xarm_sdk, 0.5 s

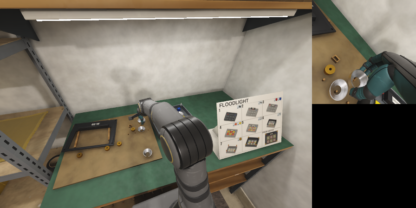R 540 57 92, 0 0 -100, 100 1 0, 39, tips 13 10 104, 18 62 105, 3 62 105. Base. Camera 21 132 619, 75 -25 -62, -31 -95 0
arm.set_servo_cartesian([540.4, 56.8, 91.9, 179.8, -0.2, 90.6])
arm.set_gripper_position(415)
arm.move_thumb(12.8, 10.2, 104.3)
arm.move_index(18.2, 62.0, 105.2)
arm.move_middle(3.1, 62.3, 104.8)
base.move(0.0, 0.0, 0.0)

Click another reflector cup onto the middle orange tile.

arm.set_servo_cartesian([546.4, -114.4, 101.7, 179.9, 0.2, 69.0])
arm.set_gripper_position(254)
arm.move_thumb(13.7, 24.0, 103.3)
arm.move_index(17.0, 52.2, 103.4)
arm.move_middle(3.1, 56.5, 104.0)
base.move(0.1, 0.0, 0.0)
